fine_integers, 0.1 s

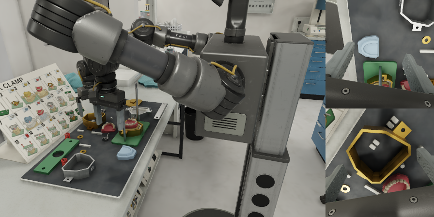R 640 -44 897, 0 0 -100, -56 -83 0, 110. L 416 204 996, 0 1 -100, 99 -15 0, 76. Base. Camera 46 827 1386, 26 -87 -43, -96 -28 0
64010,-4427,89677,30003,-9242,-21,10986,41598,20440,99596,-23809,-20428,-150,7630,0,0,0

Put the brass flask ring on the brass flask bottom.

63988,-4409,89718,30007,-9239,-6,10986,41175,23143,96938,-21964,-22463,34,7629,2,0,-2
